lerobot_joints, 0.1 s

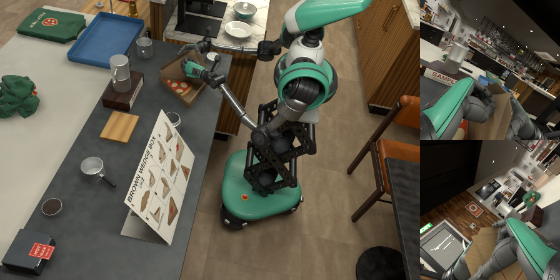R joints 25 26 -16 75 132 -61 -10, 528 -107 1061, -25 96 11, 95 23 20, 77, tips 15 -16 122, 16 110 122, 6 44 75, -10 40 66, -22 39 59. L joints 15 6 -34 105 4 -29 80, 529 -98 1050, 34 -90 -28, -94 -30 -19, 0, tips 15 -44 121, 20 -55 123, 4 -58 124, -12 -62 122, -27 -63 109. Torso joints 331. Base. Camera 299 1255 2096, 3 -64 -77, -98 -17 10
{"right_j1.pos": 25.1, "right_j2.pos": 25.8, "right_j3.pos": -15.7, "right_j4.pos": 75.1, "right_j5.pos": 132.1, "right_j6.pos": -60.7, "right_j7.pos": -9.8, "right_grip.pos": 81, "right_thumb_x.pos": 15.1, "right_thumb_y.pos": -15.7, "right_thumb_z.pos": 121.8, "right_index_x.pos": 16.3, "right_index_y.pos": 109.9, "right_index_z.pos": 122.1, "right_middle_x.pos": 5.8, "right_middle_y.pos": 43.6, "right_middle_z.pos": 74.7, "right_ring_x.pos": -10.1, "right_ring_y.pos": 40.2, "right_ring_z.pos": 66.0, "right_little_x.pos": -21.8, "right_little_y.pos": 39.1, "right_little_z.pos": 59.5, "left_j1.pos": 15.5, "left_j2.pos": 6.2, "left_j3.pos": -33.7, "left_j4.pos": 105.5, "left_j5.pos": 3.9, "left_j6.pos": -29.2, "left_j7.pos": 79.9, "left_grip.pos": 0, "left_thumb_x.pos": 15.2, "left_thumb_y.pos": -43.5, "left_thumb_z.pos": 121.3, "left_index_x.pos": 20.0, "left_index_y.pos": -55.1, "left_index_z.pos": 123.4, "left_middle_x.pos": 4.2, "left_middle_y.pos": -57.6, "left_middle_z.pos": 124.2, "left_ring_x.pos": -12.0, "left_ring_y.pos": -61.5, "left_ring_z.pos": 121.7, "left_little_x.pos": -27.3, "left_little_y.pos": -63.2, "left_little_z.pos": 109.4, "t1.pos": 330.6, "forward.pos": 0.0, "left.pos": 0.0, "turn_left.pos": 0.0}

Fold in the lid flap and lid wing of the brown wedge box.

{"right_j1.pos": 25.1, "right_j2.pos": 25.0, "right_j3.pos": -16.6, "right_j4.pos": 74.4, "right_j5.pos": 132.0, "right_j6.pos": -60.6, "right_j7.pos": -10.7, "right_grip.pos": 67, "right_thumb_x.pos": 15.0, "right_thumb_y.pos": -11.5, "right_thumb_z.pos": 123.2, "right_index_x.pos": 15.2, "right_index_y.pos": 106.7, "right_index_z.pos": 123.4, "right_middle_x.pos": 6.0, "right_middle_y.pos": 43.5, "right_middle_z.pos": 75.2, "right_ring_x.pos": -10.2, "right_ring_y.pos": 40.3, "right_ring_z.pos": 66.0, "right_little_x.pos": -21.5, "right_little_y.pos": 39.0, "right_little_z.pos": 59.4, "left_j1.pos": 16.1, "left_j2.pos": 5.7, "left_j3.pos": -34.3, "left_j4.pos": 104.5, "left_j5.pos": 4.1, "left_j6.pos": -29.1, "left_j7.pos": 79.8, "left_grip.pos": 0, "left_thumb_x.pos": 16.1, "left_thumb_y.pos": -42.0, "left_thumb_z.pos": 121.7, "left_index_x.pos": 20.3, "left_index_y.pos": -55.2, "left_index_z.pos": 123.6, "left_middle_x.pos": 4.2, "left_middle_y.pos": -57.8, "left_middle_z.pos": 124.1, "left_ring_x.pos": -12.0, "left_ring_y.pos": -61.5, "left_ring_z.pos": 121.7, "left_little_x.pos": -27.0, "left_little_y.pos": -63.1, "left_little_z.pos": 109.4, "t1.pos": 330.5, "forward.pos": 0.0, "left.pos": -0.1, "turn_left.pos": 0.0}
